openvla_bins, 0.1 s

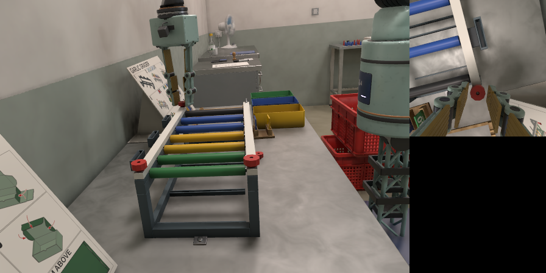R -71 -122 1009, 9 94 32, -88 -8 47, 36. Base. Camera 372, -9 -94 -32

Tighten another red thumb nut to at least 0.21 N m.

128 127 128 128 128 128 60 128 128 128
